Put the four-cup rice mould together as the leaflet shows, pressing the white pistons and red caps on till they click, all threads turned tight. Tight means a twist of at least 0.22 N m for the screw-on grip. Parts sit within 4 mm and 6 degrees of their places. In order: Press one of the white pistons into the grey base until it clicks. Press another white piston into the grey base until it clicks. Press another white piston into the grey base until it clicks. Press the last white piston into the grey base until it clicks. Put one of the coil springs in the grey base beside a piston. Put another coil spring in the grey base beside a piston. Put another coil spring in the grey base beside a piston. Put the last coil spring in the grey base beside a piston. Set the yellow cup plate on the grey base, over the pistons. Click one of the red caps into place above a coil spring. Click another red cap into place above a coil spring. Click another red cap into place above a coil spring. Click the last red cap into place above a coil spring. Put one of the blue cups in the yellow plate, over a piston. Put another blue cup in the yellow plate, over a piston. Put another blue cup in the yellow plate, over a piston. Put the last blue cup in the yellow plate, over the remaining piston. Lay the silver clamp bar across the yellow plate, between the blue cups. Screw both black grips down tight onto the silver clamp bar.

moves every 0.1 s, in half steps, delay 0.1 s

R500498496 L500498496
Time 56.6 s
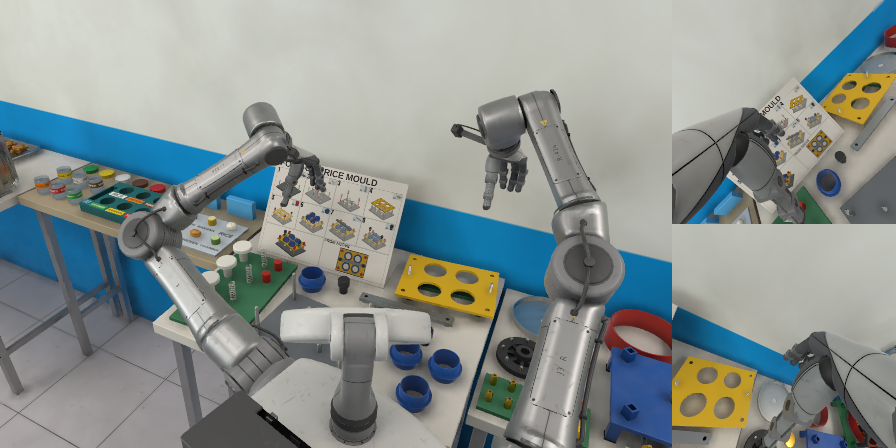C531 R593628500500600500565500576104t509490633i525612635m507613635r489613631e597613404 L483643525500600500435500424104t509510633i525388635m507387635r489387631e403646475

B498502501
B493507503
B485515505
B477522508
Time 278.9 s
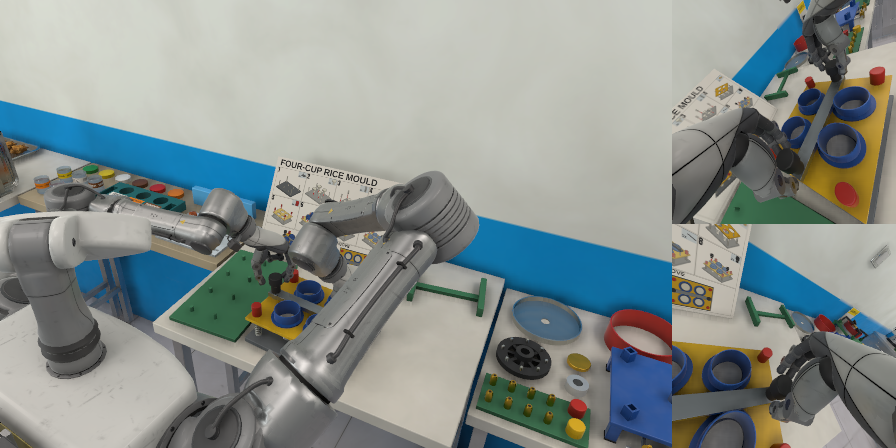C531 R514686466501600499582500558042t514522634i526580636m507580635r489543571e540585393 L466686494500600499417499444042t514478634i526421635m507421636r489457571e359642495

R502498496502394501500t501505500e563518417 L504498497502392501500t501495500m500505500
R502498496502430501500t501505500i500495500m500495500 L502498496504430502500t501495500i500505500m500505500
Rt501504500i500496500m500495500 L499496497504474502500t501496500i500505500m500506500
Rt501504500i499501500m500495500 Lt501496500i500505500
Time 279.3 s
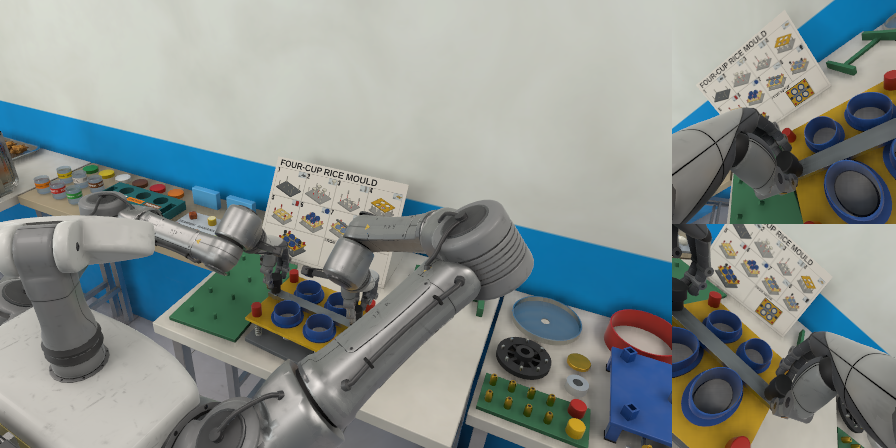C531 R515686465501600500535500594032t515527634i526573635m507575635r489543571e548587382 L467686494500600499464500407032t515474634i526426635m507426636r489457571e371646496

R496498500501504503500t500499500m500495500 Lt500501500i500505500m500500499
Rt500503500i499498500m500499500 L499498497500502500500t500496499i500502500m500503499
R499498497500508500500t501509498i500495499m500497498r500500498 L499498497500508500500t501488497i499504498m499506497r500500498
R497498496500544500500t501511497i500494499r500500497 L499500497500544500500t502484496i499505498m499507498r500500497e461488498
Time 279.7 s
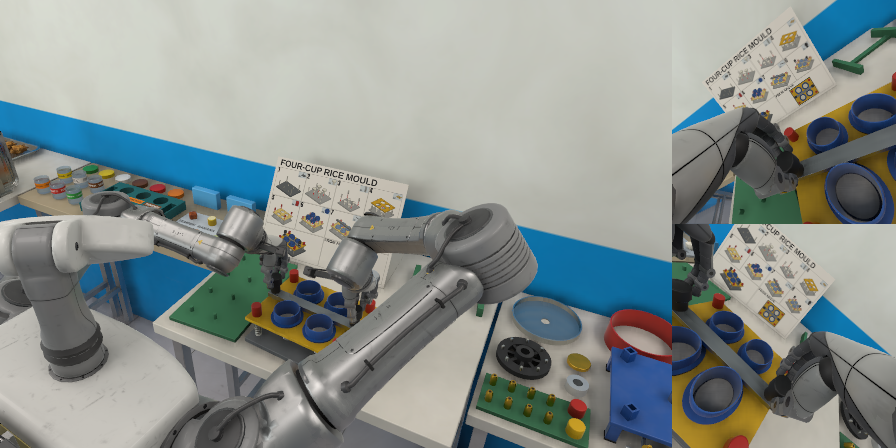C531 R515686465500600500534500594030t515526635i525573635m507571636r489543571e548588381 L467686494500600500465500406029t515474634i526429636m507428635r489457571e372645496

R496498498500586500500t501511497m500495498r500500497 L499500497500584500500t501486497i499506498
R496498500500606500500t501512497i499494499r500500497e436494584 L496498500500606500500t501485497i499507499m500507498r500500497
R495498502501612498500t501514496i499493498m499494498r500500497 L496498500498612499500t501484496i499508498m500508497r500500497
R498498499499612497500t501516496i499492498m499493498r500500497 L498498499499612497500t501482495i499509497m500509497r500500497
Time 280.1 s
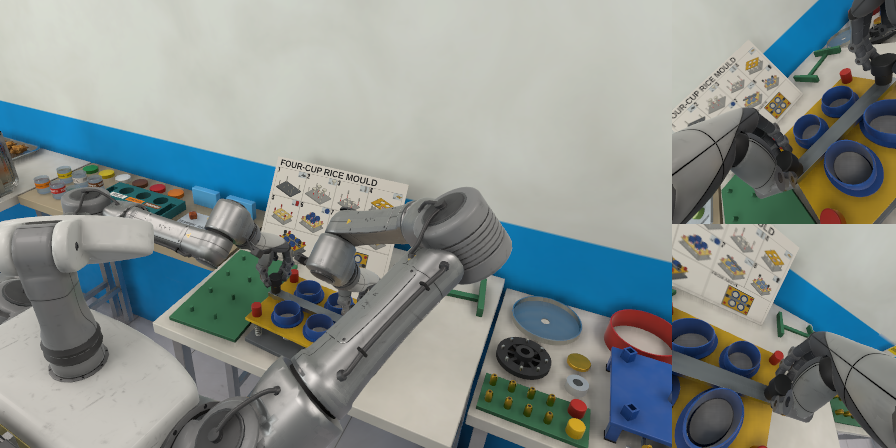C531 R515686465499600500582501557027t515529634i526572635m507572635r489544567e537586396 L467686494499600500418499443026t515471634i526429636m506429635r489457567e357641494

R500498500498610499500t502519495i499491497m499492497r500500497 L501498498499610497500t501482495i499510497m500510497r500499497
R500498500500606500500t501518495r500501497e453532564 L500498500499606497500t501482495r500499497
R499498497500604500500t501518495i498491498r500501497 L500498500498602499500t501482495r500499497
R499498497498606499500t501518495r500501497 L501498498498604499500t501482495r500499497
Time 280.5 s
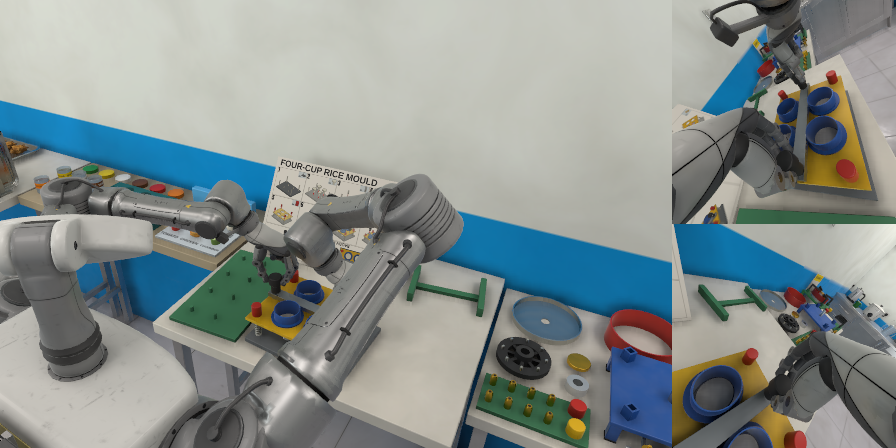C531 R515686465500600501600500491026t515529634i526571635m506571635r489544564e529590406 L467686494499600501400499510026t515471634i526429635m506429635r489456564e354636494

R501498498498608499500t501518495r500501498 L499498497498608499500t501482495
R501498498500612500500t501518495 L500498496498612499500t501483495r500499498
R502498496500614500500t501518495r500502499e503554521 L500498496499614502500t501483495i498510497r500498499
R502498496500612500500t501518495i499490497 L500498496499614502500t501483495
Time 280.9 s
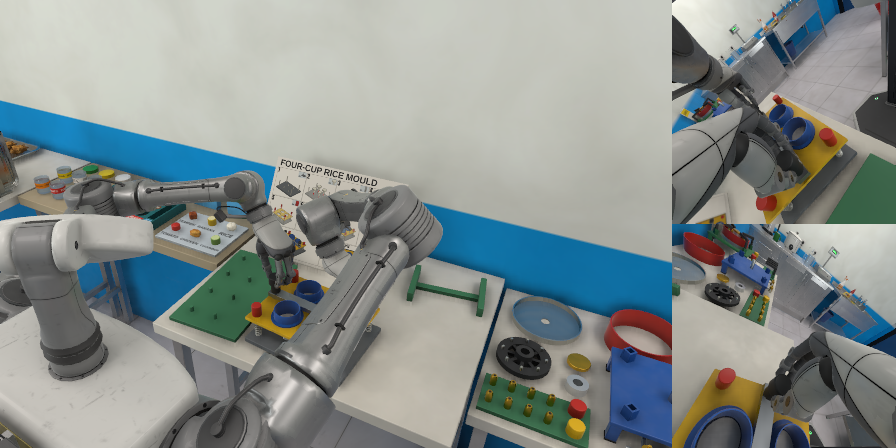C531 R514686465501600500555500416026t515529634i525572635m506571635r489545561e526602415 L467686495501600500445500583026t515470634i526429635m506429636r489454561e374639496

R502498496502612501500t501518495 L500498496501614503500t500483495
R502498496501584503500t501518495 L500498496501584503500t500483495e592498490
R502498496499540502500t501518495 L500498496501540503500t500483495
Rt501518495 Lt500482495
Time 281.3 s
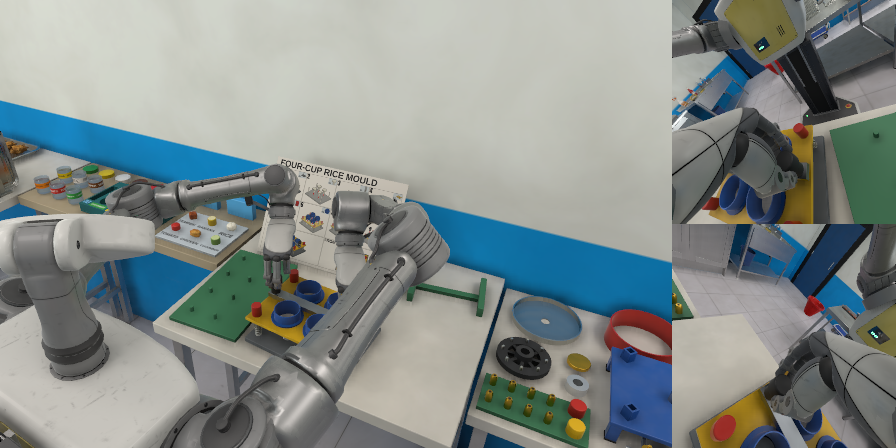C531 R515686466500600500491500400026t515529634i526571635m506571635r489547560e530609414 L467686494501600500509500600026t515471634i526429635m506429635r489453560e390640495

Rt501518495 L495498497499502502500t500482495
Rt501518495 Lt500482495
Rt501518495 Lt500482495
Rt501518495 Lt500482495
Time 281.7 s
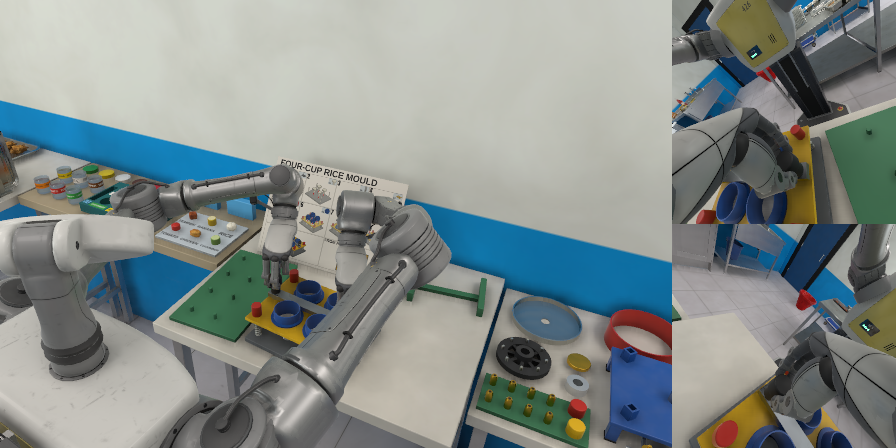C531 R515686466500600499490499401026t515529634i526571635m506571635r489547560e531609414 L467686494500600499511501599026t515471634i526429635m506429635r489453560e391640495

Rt501518495 Lt500482495
Rt500513497i499493499m500495499 L499498497t500487497i499507499m500507498
Rt500504500i500498500m500499500 Lt500496499i500502499m500502499
R500498496t500499500i500501500m500501500 L499498497500498500500t500501500i500499500m500499500
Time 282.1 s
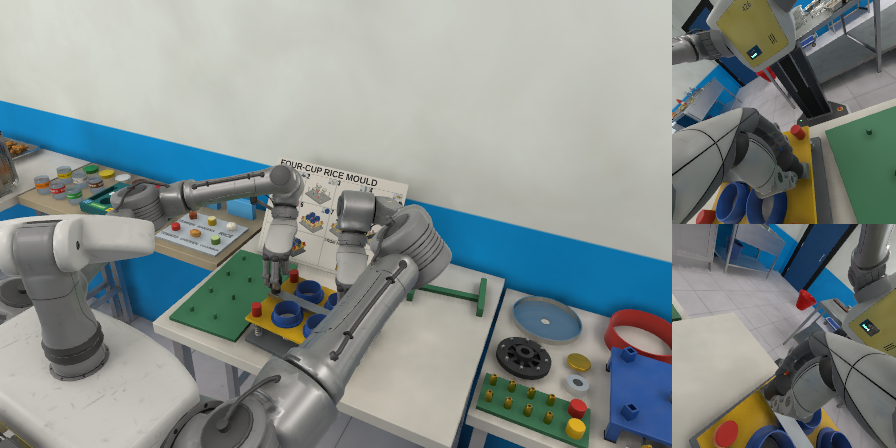C531 R515686466500600499490499401026t515529634i526571635m506571635r489547560e531609414 L467686494500600499511501599026t515471634i526429635m506429636r489453560e391640495

R500498496500498500500
R499500497500486500500t500500499 L499498497500488500500i500499500m500499500
R499500497502448501500t500500499i500501500m500501500 L499498497502448501500t500501500i500499500m500499500
R497498496502410501500t500497500i500504500m500504500e468466511 L499498497502408501500t500503500i500496500m500497500e419500507
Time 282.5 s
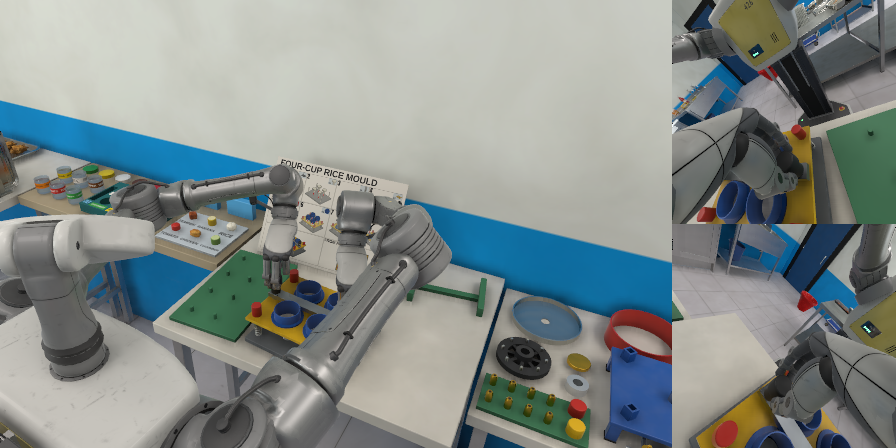C531 R515686465500600499498499400030t515527634i526573635m506572635r489547560e529608415 L467686494500600500502500600030t515473634i526427635m506427636r489453560e387640496

R495496497501392498500t499494500i500506500m500508500r500498504 L495498497501390498500t499506500i500493500m500493500r500502503
R495494497501388498500r500497507 L495496497499388497500t499505500r500501505
R499496497501386498500t500497500i500503500m501504500r500497507 L498498499499388497500t500503500i500497500r500501506e395484495
R504498497501388498500r500499506 L503498499501388498500r500501506
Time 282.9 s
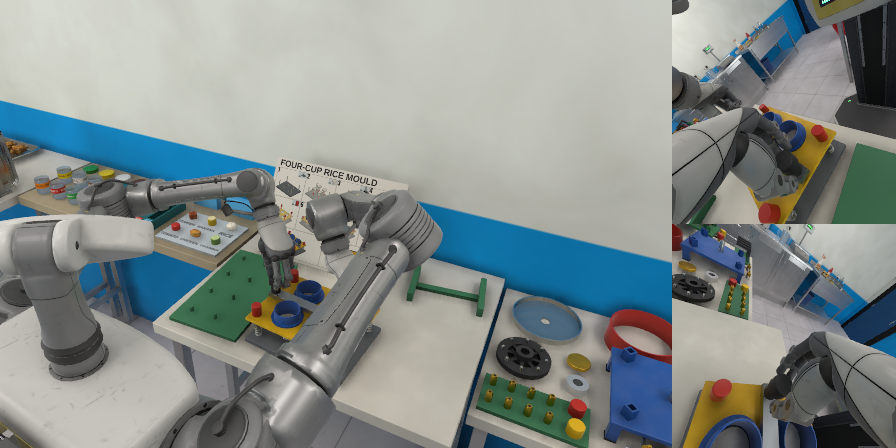C531 R514686465500600500570500428042t514521634i526578635m506580635r489544565e526597413 L466686495499600500430499572041t514478634i526420635m506421636r489454564e365637496

R502498496500394500500t500501500r500500504 L502498496501392498500r500501505
R499498497500396500500r500500503 L501498494500396496500r500502504
R499498497501396498500e514486476 L501498494500396496500e474534494
R501496498503396499500 L501498494501396498500r500501502
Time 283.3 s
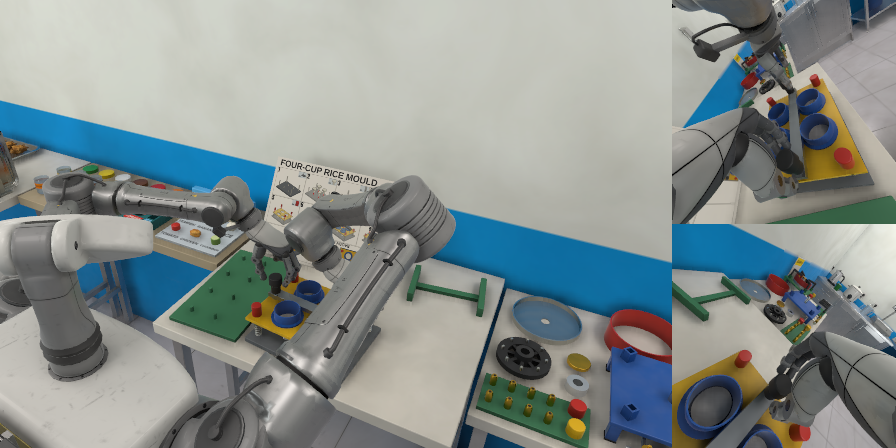C531 R515686465500600500600500500042t514522634i526579635m507580635r489544571e531589404 L466686495499600500400499501042t514479634i526420635m506420636r489456570e353636494

R501498498501392503500e554480431 L502498496501392498500
R502498496501390503500i499499500 L504498496503388499500t500499500m500502500
R501498494502390501500t501504500i499495500m500496500 L504498496503386499500t501495500i499504500m500505500
R503498495502392501500 L504496497502390501500i499505500m500506500
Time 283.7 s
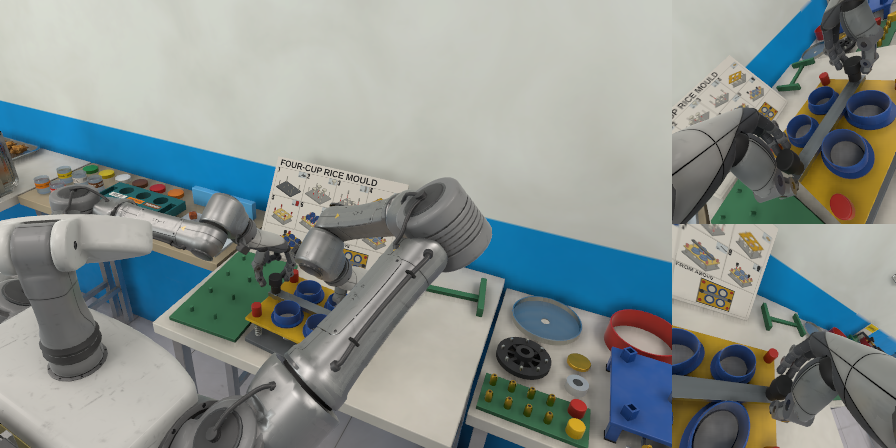C531 R514686465500600499570500571041t514522634i526578635m507580635r489543571e543586389 L466686494500600499429499429041t514478634i526421635m506421636r489457572e363643495

R502496496502426501500t501504500i500495500m500496500 L504496497504426502500t501495500m500506500
Rt501503500i500495500m500496500 L502498496504470502500t501496500i500504500m500506500
R496498500501496503500t500503500i500495500m500496500 Lt501496500i500504500m500506500
R493498501501502503500t500503500i500500499m500496500 Lt500501500i500504500m500501499
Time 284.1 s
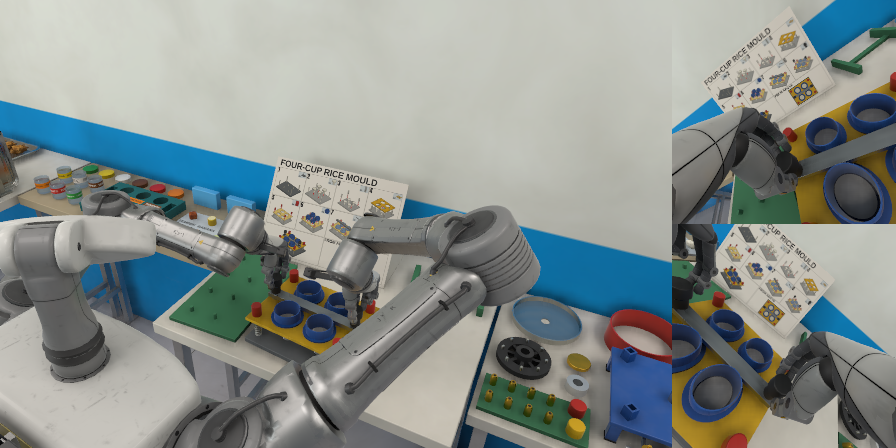C531 R515686465501600500534500594032t515526634i525574636m507575635r489543571e549588381 L467686494500600500466500406031t515473634i525426635m506427636r489457572e372645496

R498498499t500500501m500496500 L498498499500502500500i500504500
R501498498500506500500t500502500i500497500m499500500e493496510 L499498497500506500500t500496500i500501500m500504499
R499500497500540500500t501509498i500493500m500497499r500500499e474490534 L499498497500540500500t501488498i500504499m500507498r500500498
R496500498500582500500t501511497i499492499m500496498r500500497 L496498498500582500500t501484496i499506498m500509497r500500497
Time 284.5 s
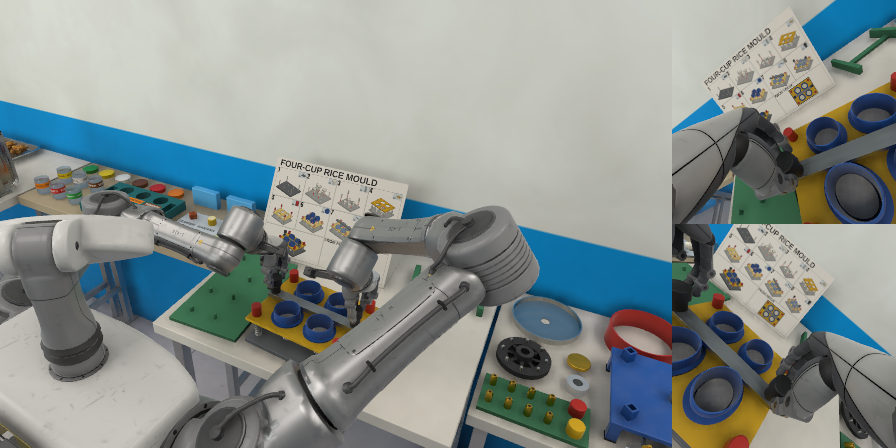C531 R515686465500600500535500594030t515527635i526573635m507572635r489543571e549588381 L467686494500600500464500407029t514474634i525429636m506428635r489457572e372645496

R496498500500606500500t501512497m500495498 L496498500500606500500t501484496i499507498m500509497r500500497
R496498500498612499500t501513497i499492498r500500497e433502587 L496500500501612498500t501483496i499508498m500510497r500500497
R498498499498612499500t501515496m500494498r500500497 L498498499499610497500t501482495m500511496r500500497
R499498497499610497500t501517495i499490497r500500497 L498498499498608499500t501482495r500500497
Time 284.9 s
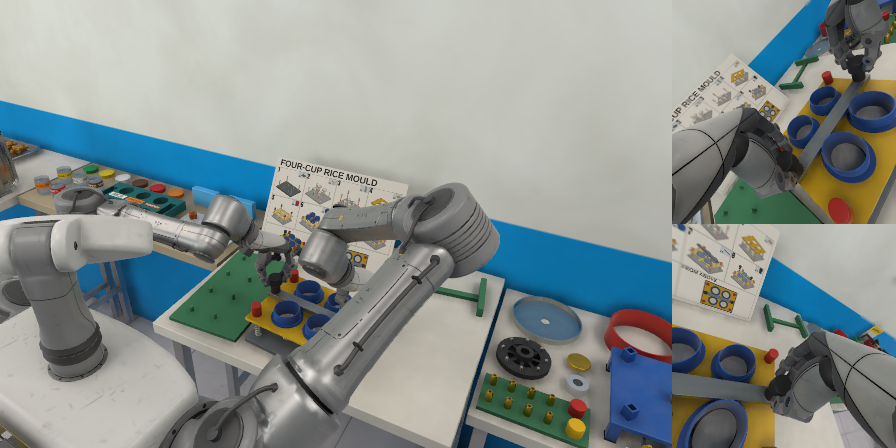C531 R515686465499600500591501541027t515528634i526571636m507571635r489543567e535587399 L467686494499600501408499460026t515471634i526429635m506429636r489457568e354640494

R499498497499606497500t501518495i498490497m500494498r500500497 L500498500498606499500t501482495r500499497
R499498497498604499500t502519495i498489497m499492498r500501497 L500498500498604499500t501483495i498509497r500499497
R501498498500606500500t502519495r500501497e470542548 L500498500498604499500t501483495r500499497
R501498498500610500500t502519495r500501497 L501498498498608499500t501483495r500499497
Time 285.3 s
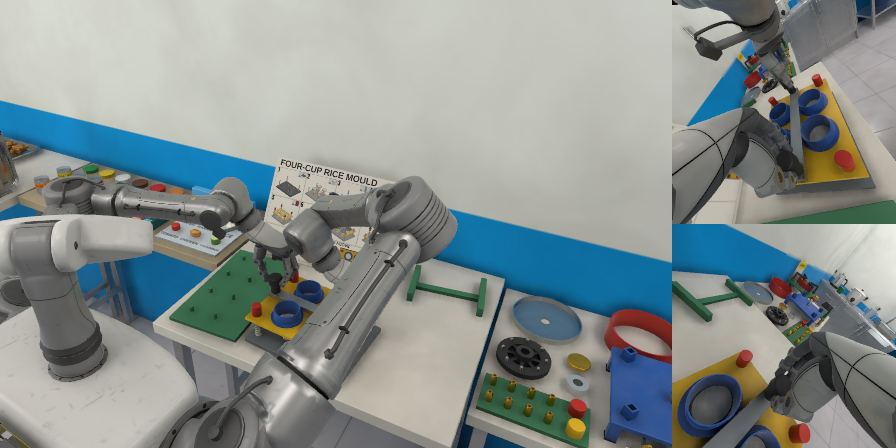C531 R515686465500600500597500474026t515529634i526571636m507571635r489544564e528592409 L467686494499600501404499526026t515471634i526429635m507429636r489456564e356636494

R499500497500612500500t502519495i498489497r500501498 L499498497498612499500t501483496
R499500497499612502500t502519495 L500498496498614499500t501483496r500499498
R501498498499612502500t502519495r500502499 L500498496499614502500t501483496r500499499
R502500496500612500500t502519495 L500498496501612503500t501483495r500499499e624502492
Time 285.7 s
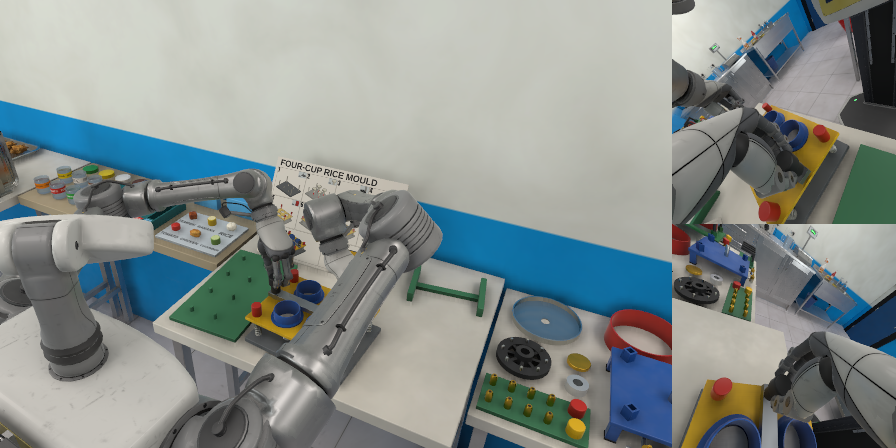C531 R514686465501600500547500412026t515529634i526571636m506571635r489545561e526602415 L467686494501600500452500588026t515471634i525429635m506429636r489455561e373640496

R500498496500586500500t502519495 L500498496501588503500t501483495i499508498
R500498496502542501500t502519495 L500498496499546502500t501483495
R499500497502512501500t502519495 Lt501483495
Rt502519495 Lt500482495
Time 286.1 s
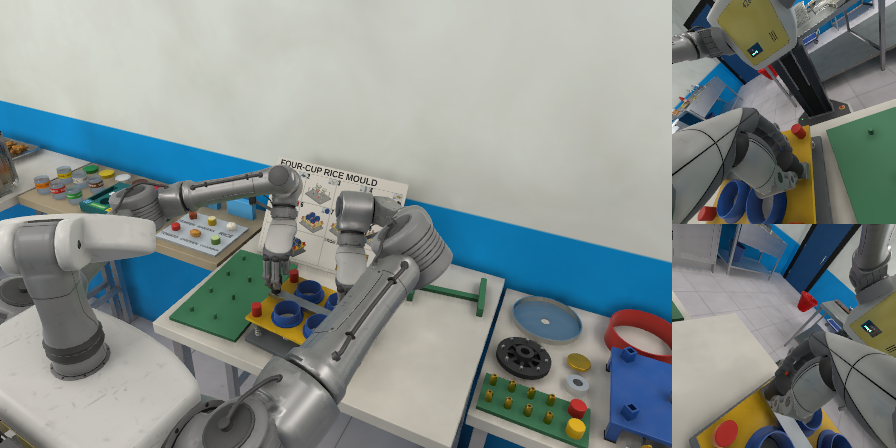C531 R515686465500600499490500400026t515529634i526571636m506571635r489547560e531609414 L467686494501600500510500599026t515471634i526429635m506429635r489454560e390640495

R499498497t502519495i498488497 Lt501482495
Rt502519495 Lt500482495
Rt502519495 Lt500482495
R500498496t502519495 Lt500482495
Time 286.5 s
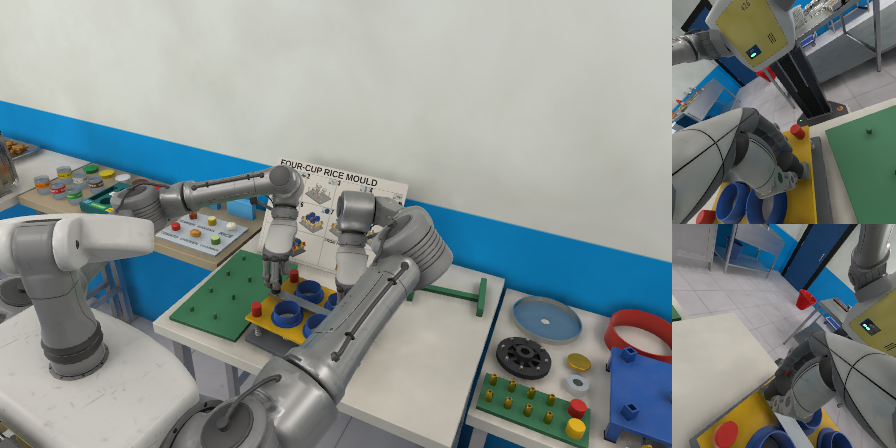C531 R515686465500600500489500401026t515528634i526570636m506570635r489547560e531610414 L467686494500600499511501599026t515471634i526429635m506430635r489454560e391640495

Rt502519495 Lt500482495
Rt502519495m500494498 Lt500482495
Rt502519495 Lt500482495
Rt502519495 Lt500482495
Rt501515496i498491497m500495498 Lt500487497i499506499m500508497
Rt500505499i499497499m500498499 Lt500495499i500502500m500503499
R502498496500498500500t500499500i500501500m500501500 L499498497502498501500t500501500i500499500m500499500
hold
R500498496500490500500i500501500m500501500 L499498497500490500500t500501500i500499500m500499500
R499500497500452500500t500500499i500501500m500501500e477486511 L499498497500452500500i500499500m500499500e462500506
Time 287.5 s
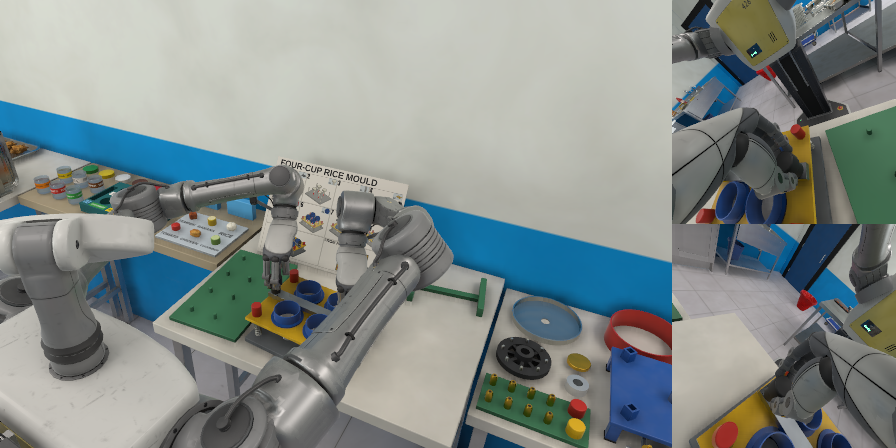C531 R515686465500600500490500400029t515526634i526571636m506571635r489547560e531609414 L467686494500600500510500599029t515473634i526428635m506428636r489454560e391640495

R497498496500412500500t500498500i500503500m500503500 L498498499500412500500t500502500i500497500m500497500
R495496497500392500500t499494500i500508500m500507500r500499503 L496496500501392498500t499506500i500492500m500492500r500501503e399500506
R495496497501388498500t499494500m500508500r500499506 L496496498501388498500t499505500i500494500r500502506
R499496497501388498500t499497500m500505500r500499506 L499496497499386497500t500503500m500496500r500503507e400482495
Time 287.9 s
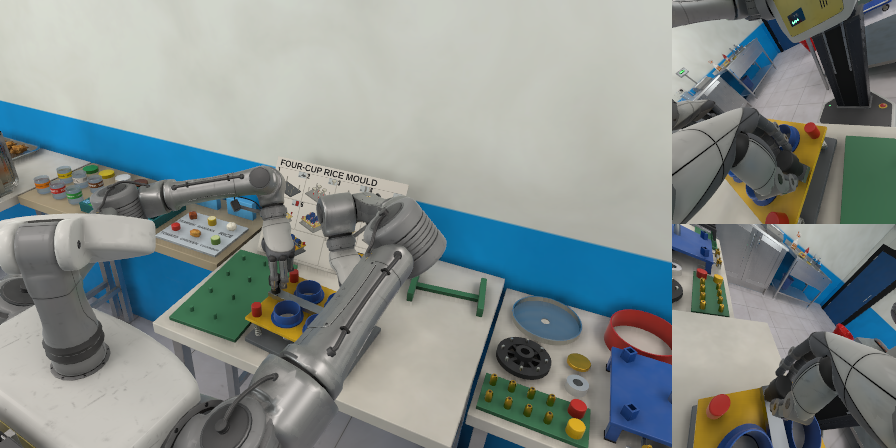C531 R515686465500600500543500410035t514524634i526575636m506575635r489547561e527603415 L467686495499600501458499591035t514476634i526424635m506425636r489454561e376640496

R502498496500388500500t500501500r500499506 L502500496499388497500r500502507
R504498497500392500500r500498505e511458468 L502498496501392498500
R502498496500396500500r500498504 L500496496501396498500r500500503
R499498497500398500500e513482478 L501496494502396496500e470532494
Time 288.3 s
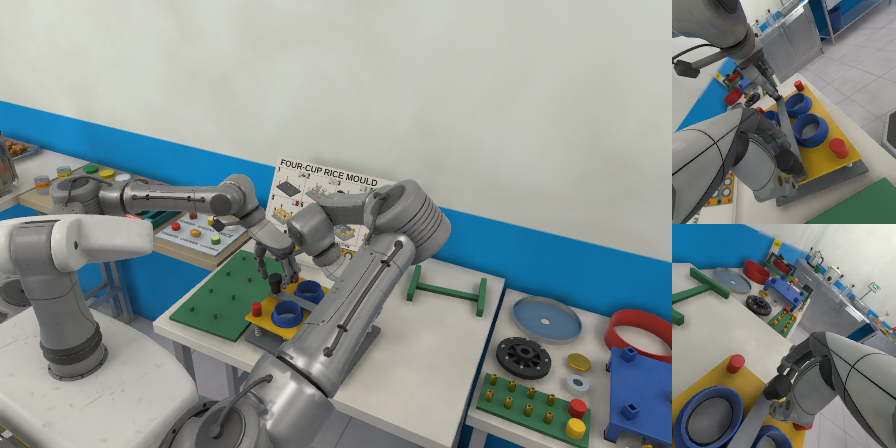C531 R515686465500600500598500479042t514522634i526580636m506580635r489544570e529591407 L466686495498600500402498522042t514479634i526421635m506420636r489457570e355633494

R501498498502396501500 L501498494502394496500r500500501
R501498498502392501500 L502500496502392496500
R503498495502390501500t500501500i500498500 L504498497501388498500t500499500i500501500m500502500
R503498495502390501500t501504500i500494500m500496500e566504416 L504498496502386501500t501495500i500504500m500505500
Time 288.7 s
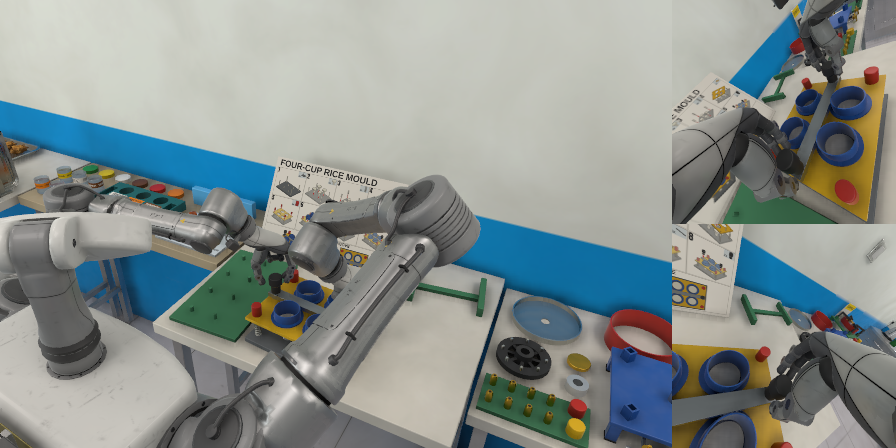C531 R514686465501600499584500554042t514522634i526580636m506580635r489543571e540586393 L466686494500600499415499447042t514479634i526421635m506421636r489457571e358643495

R502498496501390503500t501505500i500493500m500495500 L504498496502388501500i500505500m500506500
R502498496501422503500t501505500i500493500 L502498496504420502500t501495500i500505500m500506500
R502498496504468502500t501504500i500493500m500495500 L501496498t501496500i500505500m500506500
R498498499t501504500i499498499m501495500 Lt501496500i500505500m500501499
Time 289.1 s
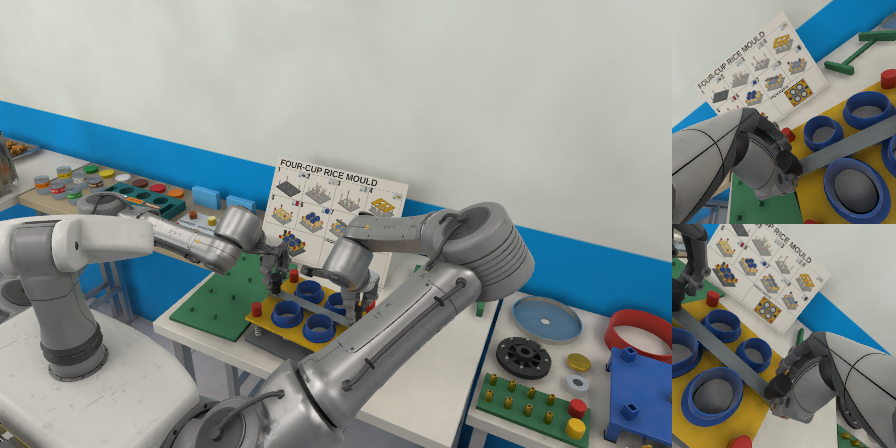C531 R515686465501600499536500593032t515527634i526574636m506575635r489543571e548588382 L467686494501600499463499407032t515474634i526425635m506426636r489457571e371646496

R494498499499502502500t500499500i499499499m501495500 Lt500501500i500505500
R496498498499504502500m500495500 L498498499500502500500t500499500i500501500m500503499
R499498497500506500500t500505499i500494499m500498499 L501498498500504500500t501491498i499504499m500506499r500499499
R499500497500536500500t501513497i499491498m500495497r500501498 L499498497500536500500t501486497i499505498m500508498r500500497
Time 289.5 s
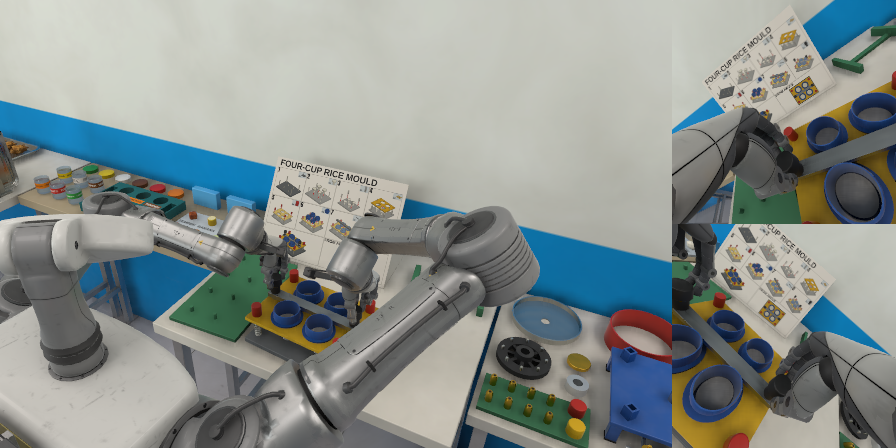C531 R515686465500600500534500594030t515527634i526573636m507571636r489543571e549588381 L467686494500600500465500406030t515474634i526429636m506428635r489457571e373646496

R497500496499578502500t502520495i499488497m500492496r500500497e454490562 L497498496500578500500t501487497m500506498
R494498499500604500500t502520495r500500497 L494500499501604498500t501486496i499506498m500507497r500500497
R496498500501612498500t501519495i498489497r500500497 L496498500499612497500t501485496i499507498m500508497r500500497e420478490
R498498499501612498500t501518495r500500497 L498498499499612497500t501483496i499508498m500509497r500500497
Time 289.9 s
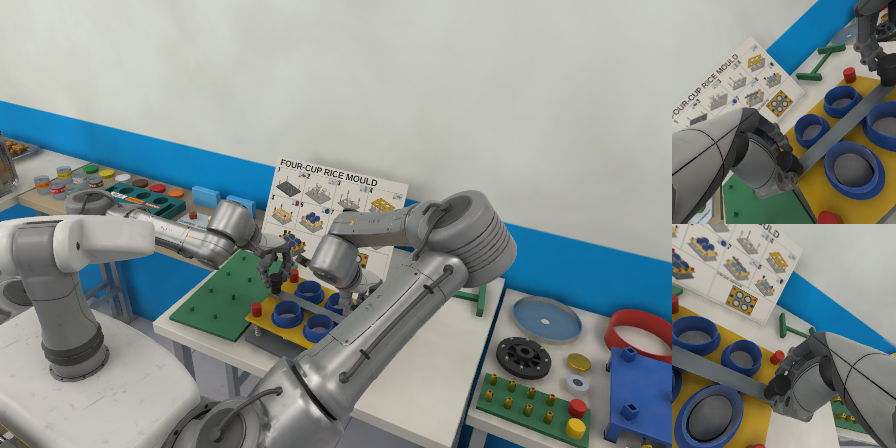C531 R515686465499600500580500560026t515529634i527571635m507571635r489544568e539587395 L467686494499600500420499440026t515471634i526429635m506429635r489457567e357643494

R501498498498610499500t501518495r500500497 L500498500499608497500t501482496i499509498m500510497r500499497
R501498498498606499500t501518495r500501497e448532566 L500498500498606499500t501482495r500499497
R501498498498604499500t501518495r500501497 L500498500498604499500t501483495r500499497
R501498498498606499500t502519495r500501497 L500498500499604497500t501483495r500499497
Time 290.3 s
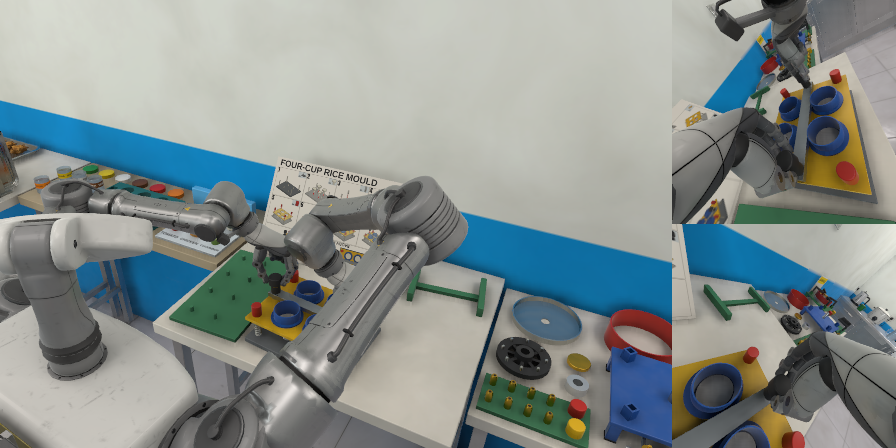C531 R515686465500600500600500495026t515529634i526571635m507570635r489544565e530590405 L467686494499600501400499506026t515471634i526429635m507429635r489456564e354637494

R501500498500610500500t502519495r500501497 L501498498498608499500t501483495
R501500498500612500500t502519494 L500498496500612500500t501484495i498510497m500511496r500499498
R502500496500612500500t501519495r500501499 L500498496500612500500t501484496r500498499
R502498496500612500500t501519495m499493498r500501499e510552516 L502498496499612502500t501484495e620508501
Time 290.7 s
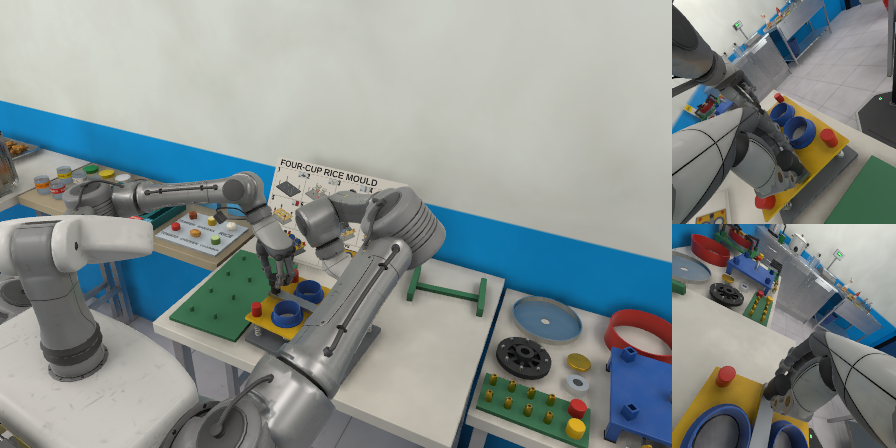C531 R514686465500600500558500419026t515529634i526571635m507570635r489546561e527603414 L467686494501600501442500581026t515471634i526429635m507429635r489454561e373641496

R502498496500612500500t501519495 L500498496499614502500t501483495
R504498497500592500500t501519495 L500498496501594503500t501483495
R503498495499550502500t501519494 L500498496501550503500t501483495
Rt501519494 Lt501483495
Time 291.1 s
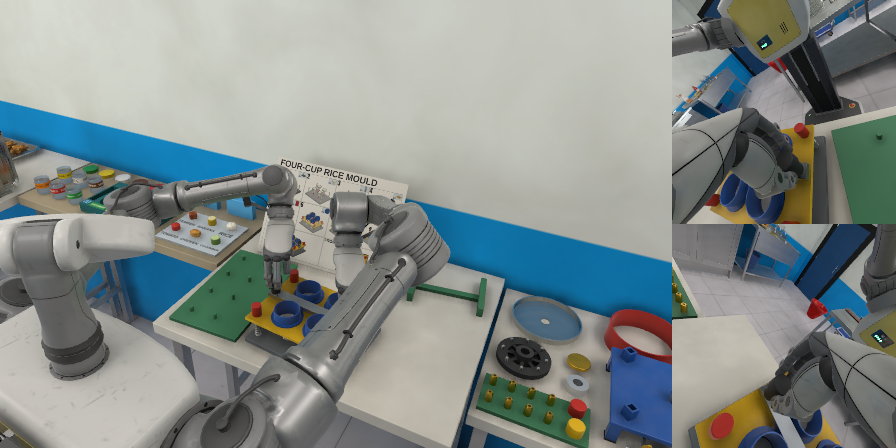C531 R514686465501600500496500400026t515529634i526571635m506570635r489546560e530609414 L467686494501600500505500600026t515471634i526429635m507429635r489453560e389641495

R499498497t501519495 Lt500488497i499506498m500508497
Rt501519495 Lt501487497
Rt501519495 Lt501485496i499507498
Rt501519495 Lt501483495i499508498m500510496
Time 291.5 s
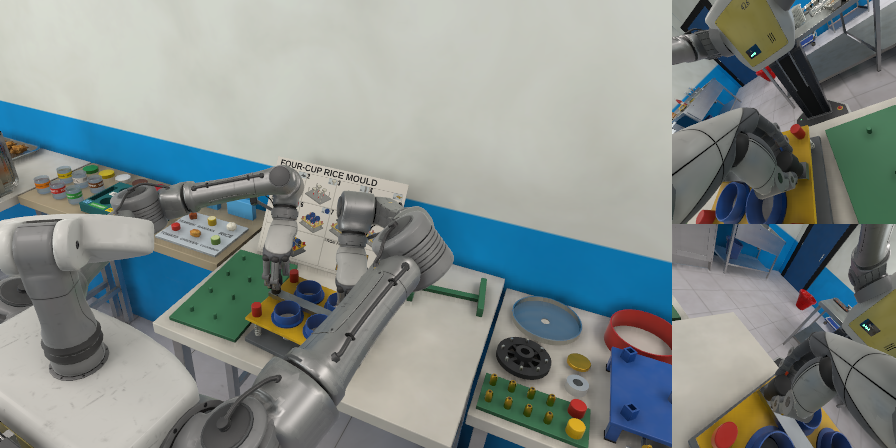C531 R514686465500600500490500401026t515529634i526571635m506570635r489546560e532610414 L467686494501600500511500599026t515472634i526429635m507429635r489453560e391641495

Rt501512498i499494499m500496499 Lt501489498i499505499m500506498
Rt500502500i500499500m500499500 Lt500498500i500501500m500501500
R500498496501498498500t500499500i500501500m500501500 L496498498500498500500t500501500i500499500m500499500
hold
R499500497500482500500i500501500m500501500 L498498499500480500500t500501500i500499500m500499500
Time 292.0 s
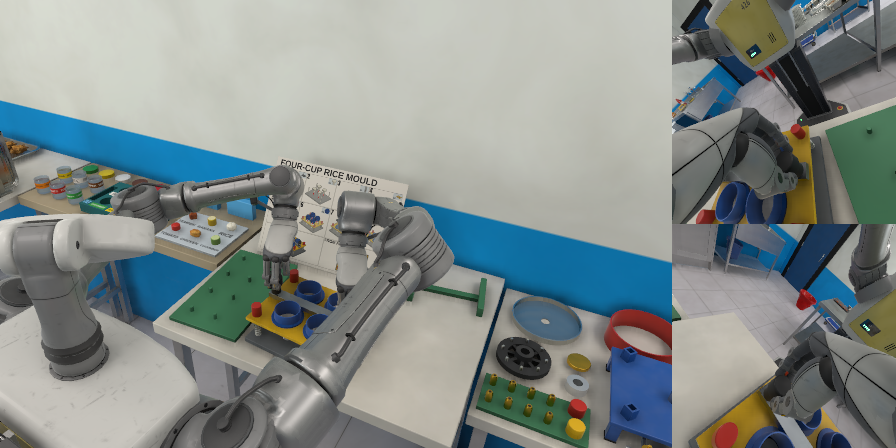C531 R515686465500600500490500400029t515526635i526572636m506571635r489546560e532609414 L467686494501600500510500599029t515473634i526428635m507428636r489453560e391641495

R499500497500440500500t500500499i500502500m500502500 L499498497500438500500i500499500m500499500e452498507
R497498496500404500500t500497500i500504500m500505500 L498498499500404500500t499504500i500495500m500496500
R495496497500390500500t499494500i500507500m500509500r500498504e471456504 L494496499500390500500t499505500i499493500m500493500r500502504
R496496498501386498500t499495500m500507500r500497507 L496496498501386498500t499504500r500501505
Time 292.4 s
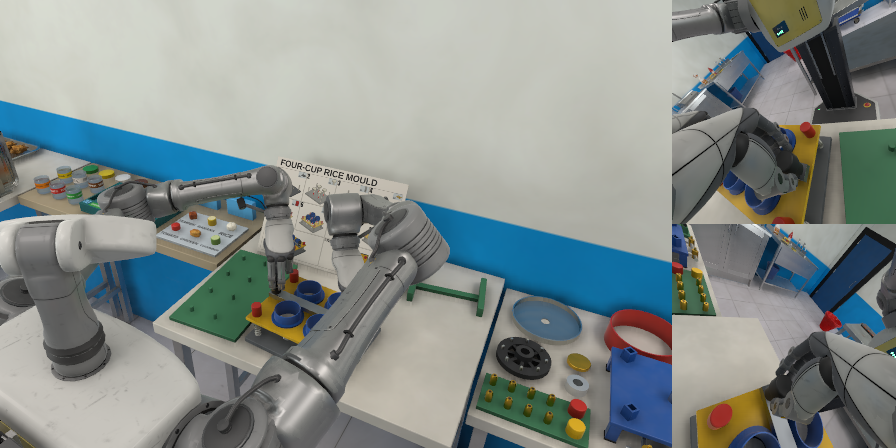C531 R515686465500600500529500404032t514525634i526574636m506573635r489546560e529606415 L467686494500600500472499596032t514474634i526426635m507426636r489453560e380640496

R500496496501386498500t500498500r500497507 L500496496501386498500r500501506e398478494
R502496496500388500500r500499506 L502498496499388497500r500501506
R504498497500394500500t500501500r500500505 L502498496499392497500
R501498498501398498500 L501498494499396497500r500502504e454508493
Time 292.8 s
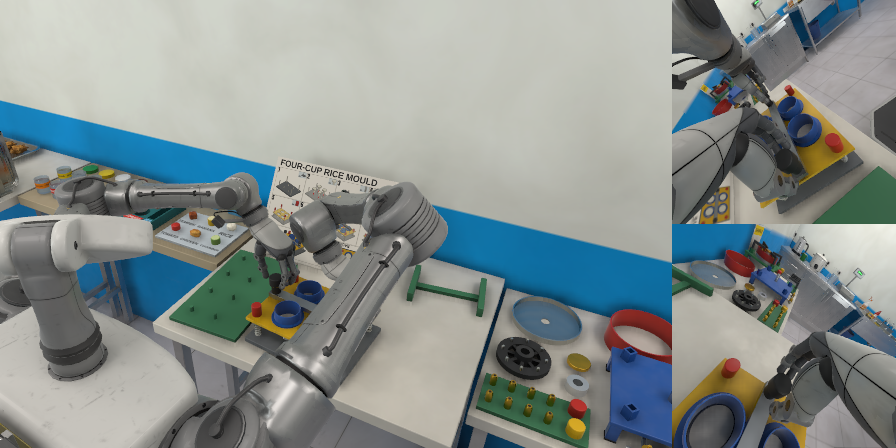C531 R515686465500600500594500466043t514521634i526579636m506580635r489543568e529593408 L466686495498600500406498535042t514478634i525420635m507420636r489455568e356635494

R499498497501394498500e514486476 L501498494502394496500e480544495
R499496497500390500500 L502498496502390496500
R502496496501388503500 L502498496502388496500
R504498496501388503500t500502500i500497500m500498500e566496416 L504498496503386499500t500497500i500502500m500503500
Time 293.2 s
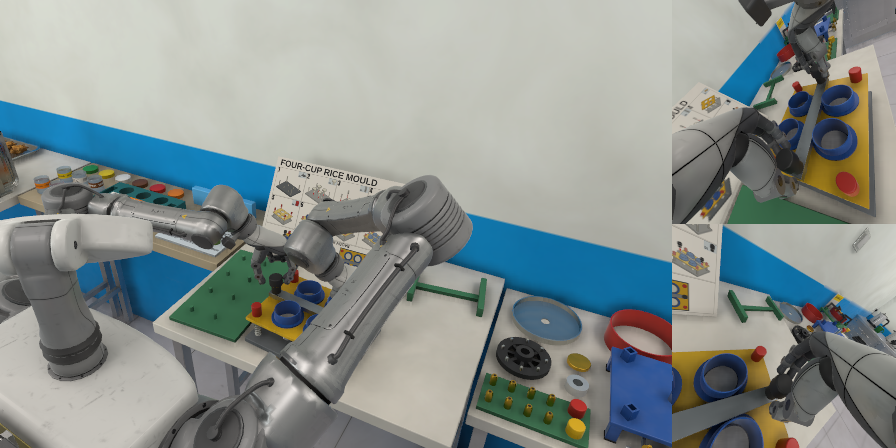C531 R514686465501600499590500543042t514522634i526579636m506580635r489543571e538587396 L466686495499600499409499458042t514479634i525420635m507420636r489457571e356643494

R504500496501390503500t501505500i500494500m500495500 L504498496502386501500t501495500i500505500m500506500
R502498496502400501500i500494500 L504498497502398501500t501495500
R502498496504440502500t501504500i500494500m500495500 L502498496502438501500t501495500i500505500m500506500
Rt501504500i500494500m500495500 Lt501496500i500505500m500506500
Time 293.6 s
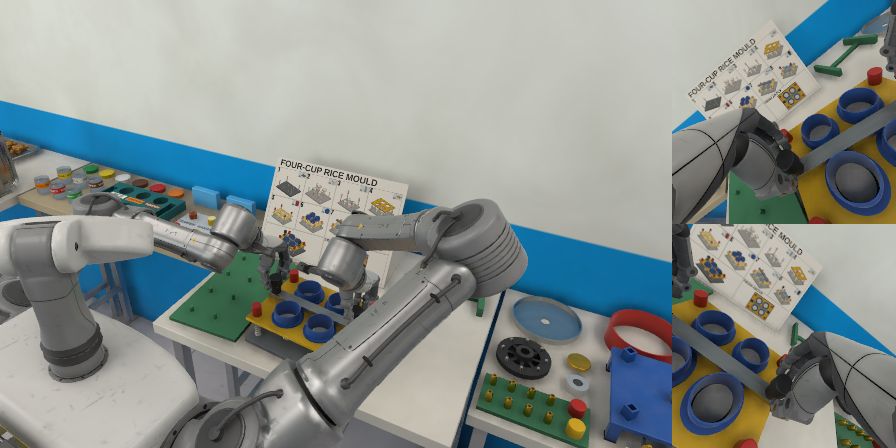C531 R515686465501600499541500591034t514525634i526574636m506576635r489543571e548588383 L467686494500600499457499410034t514474634i525424635m507425636r489457571e369647496

Rt501504500i500499500m500495500 L496498498502498501500t501496500i500505500m500506500
R496498500499504502500t501504500m501495500 L496498500502502501500t500501500i500502500m500501499
Rt500503499i499495499m500499499 Lt501492498i500502499m500504498
R499500497500514500500t501509498i499491498m500496498r500500498 L499498497500514500500t501485496i499505498m500507497r500500497
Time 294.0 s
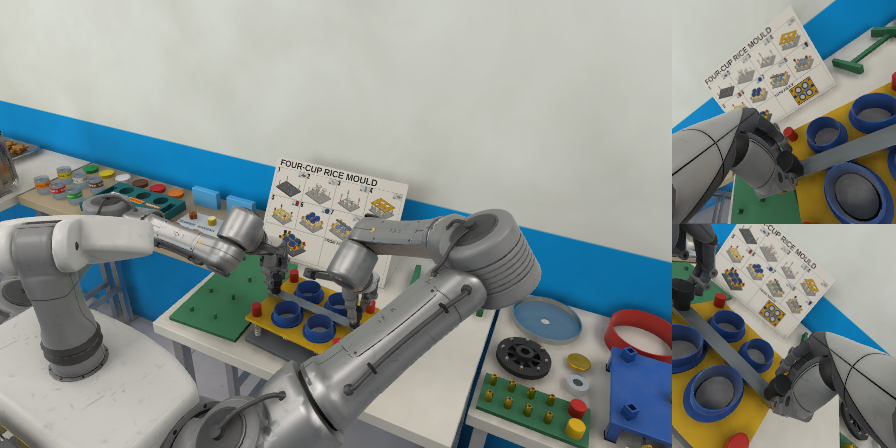C531 R515686465500600500534500594029t515528634i526573636m507572636r489543571e550589381 L467686494500600500465500406029t515474635i526428636m507428636r489457571e372647496

R499500497500552500500t501513496i499490497m500494497r500500497e466490546 L499498497500552500500t502480495i499508498m499509497
R496498498500590500500t501514497m500494498r500500497 L498498499500590500500t502481495i499508498r500500497
R494498499500610500500t501515496i498490497m500494498r500500497 L496498500500608500500t502481495i499508498m500510496r500500497e415476492
R496498500499614497500t501517496i498489498m500493498r500500497 L497498501499612497500t501482495r500500497
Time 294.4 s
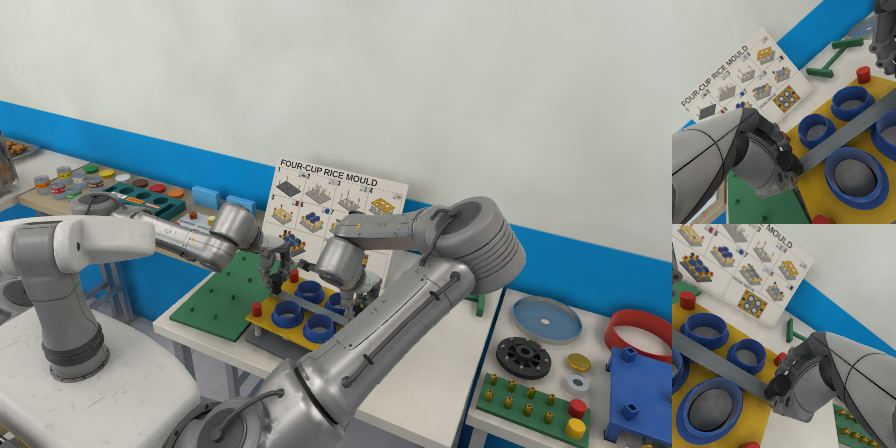C531 R515686465499600500572500570026t515529634i527571635m507571635r489543568e541587392 L467686494499600500428499431026t515471634i526428635m506429635r489457568e359644495

R498498499499612497500t501518495i498489497r500500497 L498498499499610497500t501482495i499509498r500499497
R499498497498608499500t501518495r500500497e445526571 L501498498499608497500t501482495r500499497
R499500497500606500500t501518495r500501497 L501498498498606499500t501482495r500499497
R501500498500604500500t501518495r500501497 L500498500498602499500t501482495r500499497
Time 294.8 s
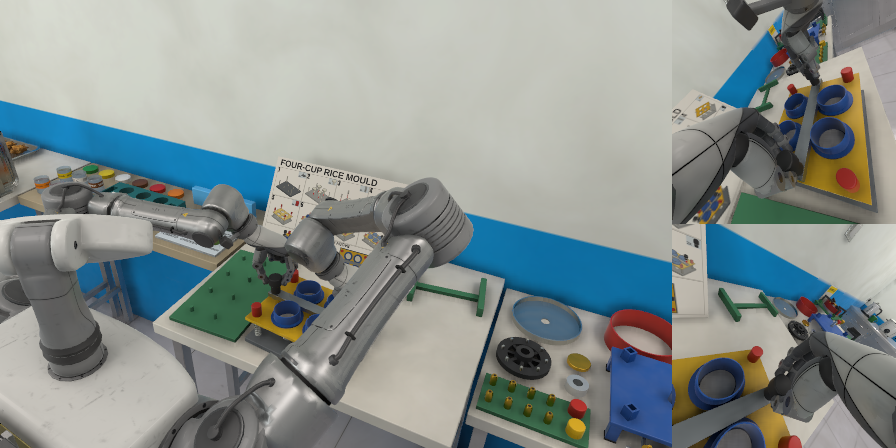C531 R515686465500600500600500506026t515529634i527571636m507571635r489543565e532590404 L467687494499600501400499495026t515471634i526428635m507429635r489456564e354638494

R501498498498606499500t501518495 L501498498498604499500t501482495
R501500498498610499500t502518495r500501498 L502498496498610499500t501483495r500499498
R501500498500612500500t502518495e495554529 L500498496499612502500t501483495r500499499
R502498496500612500500t502518495r500501499 L500498496499614502500t501483495r500499499
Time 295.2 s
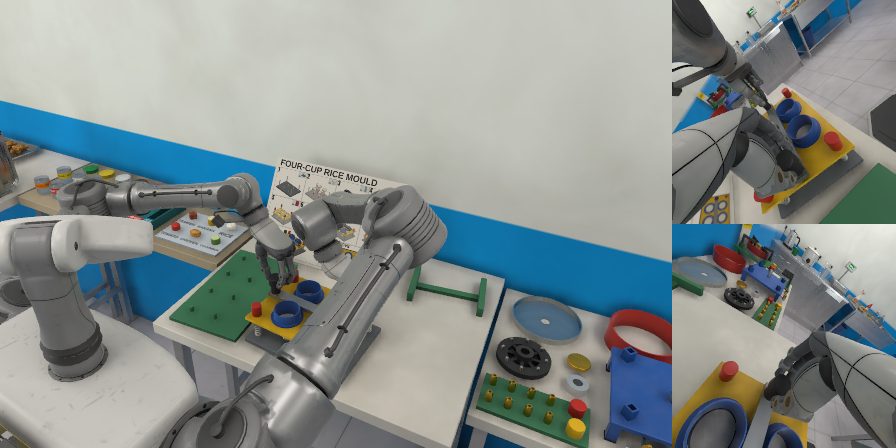C531 R514686465501600500568499426026t515529634i527571636m507570635r489545561e527601414 L467687495501600500432500573026t515470634i526428635m507429635r489455561e370640496

R503500495500612500500t502518495r500502499 L501498494499614502500t501483495
R502500496500608500500t502518495 L500498496501610503500t501483495
R502498496501576503500t502518495 L500498496501576503500t501483495
R503498495501532503500t502518495 L498498495501532503500t501483495
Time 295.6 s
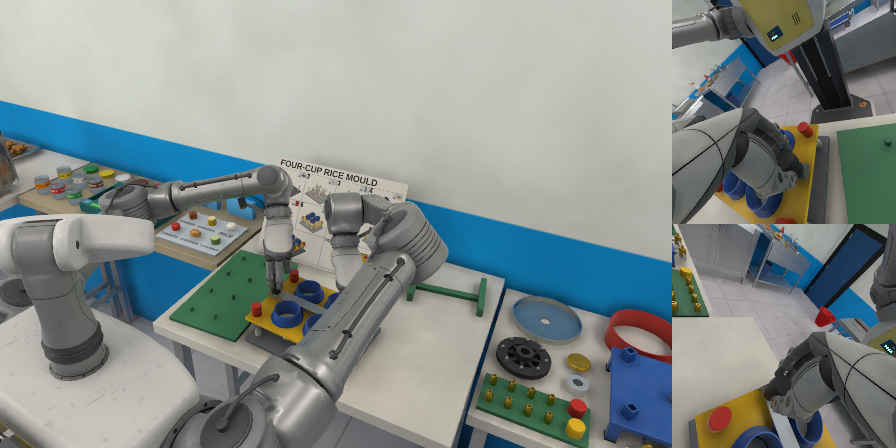C531 R514686465501600499496499400026t515529634i527571636m507570635r489547560e531610414 L467687495501600500504500600026t515470634i526428635m507429635r489454560e390641495

Rt502518495 L496498496501508503500t501483495
Rt502518495 Lt501483495
R501498498500500500500t502519495 Lt501482495
R502498496t502519495 Lt501482495
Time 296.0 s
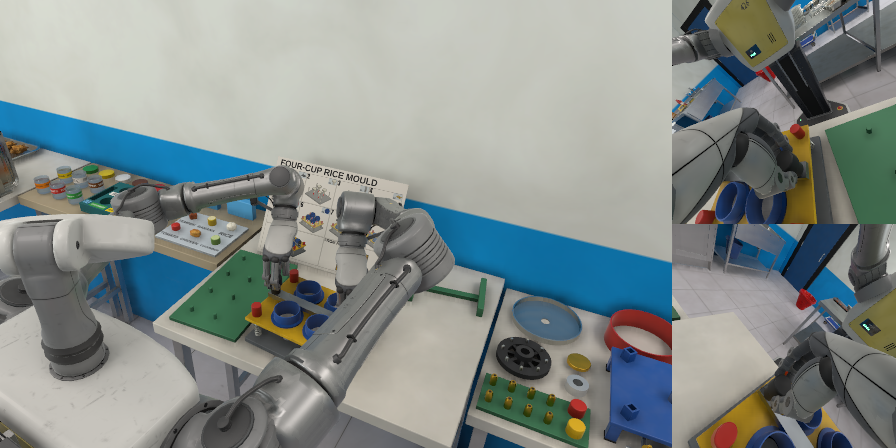C531 R514686465500600500489500401026t515528634i527570635m507570635r489547560e532611414 L467686494500600500511500599026t515471634i526429635m507429635r489454560e391641495

Rt502519495 Lt501482495
Rt502518495i498491498 Lt501483496m500509497
Rt501509498i499495499m500497499 Lt500492498i499504499m500504499
Rt500499500i501500500m500500501 L499498497500498500500t500500499i500499500m500501500e503496499
